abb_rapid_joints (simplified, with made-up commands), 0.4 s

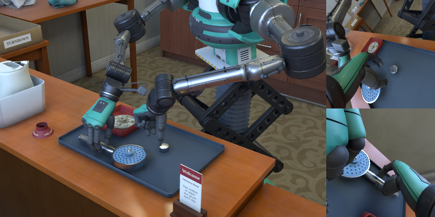R joints 73 -3 -86 68 37 -56 44, 527 194 26, 3 0 -100, 81 58 2, 19, tips 15 29 124, 21 64 125, 10 63 124, -11 42 56, -22 42 51. L joints 79 83 -91 112 117 -56 -73, 387 264 65, 0 0 -100, -5 100 0, 45, tips 15 -17 124, 23 -77 126, 6 -77 125, -10 -40 66, -21 -39 60. Torso joints 218. Base. Camera 726 1193 680, -32 -82 -47, -93 37 -1
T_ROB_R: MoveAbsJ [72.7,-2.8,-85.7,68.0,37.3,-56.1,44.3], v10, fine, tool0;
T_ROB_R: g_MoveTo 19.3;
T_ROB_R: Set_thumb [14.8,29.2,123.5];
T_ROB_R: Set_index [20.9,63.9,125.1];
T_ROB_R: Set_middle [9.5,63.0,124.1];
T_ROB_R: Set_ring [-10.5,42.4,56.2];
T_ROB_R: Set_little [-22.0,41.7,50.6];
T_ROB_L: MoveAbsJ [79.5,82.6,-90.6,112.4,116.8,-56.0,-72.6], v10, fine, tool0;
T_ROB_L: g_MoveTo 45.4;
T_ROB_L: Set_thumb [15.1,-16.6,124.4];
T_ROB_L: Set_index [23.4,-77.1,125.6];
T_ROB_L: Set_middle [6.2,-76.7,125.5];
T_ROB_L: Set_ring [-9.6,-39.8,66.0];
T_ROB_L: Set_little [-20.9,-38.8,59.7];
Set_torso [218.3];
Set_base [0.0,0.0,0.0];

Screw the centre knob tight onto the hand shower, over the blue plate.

T_ROB_R: MoveAbsJ [71.9,-3.2,-86.3,66.5,37.2,-55.1,44.0], v20, fine, tool0;
T_ROB_R: g_MoveTo 4.4;
T_ROB_R: Set_thumb [22.0,75.4,97.4];
T_ROB_R: Set_index [20.2,38.9,115.1];
T_ROB_R: Set_middle [4.5,41.3,113.4];
T_ROB_R: Set_ring [-10.7,42.6,56.1];
T_ROB_R: Set_little [-21.5,41.7,50.5];
T_ROB_L: MoveAbsJ [77.2,87.5,-91.8,118.8,113.5,-49.9,-67.7], v80, fine, tool0;
T_ROB_L: g_MoveTo 44.0;
T_ROB_L: Set_thumb [15.2,-16.9,124.3];
T_ROB_L: Set_index [23.4,-76.1,125.6];
T_ROB_L: Set_middle [6.2,-76.2,124.5];
T_ROB_L: Set_ring [-9.7,-40.0,65.6];
T_ROB_L: Set_little [-21.1,-39.2,59.5];
Set_base [-0.1,0.0,0.0];
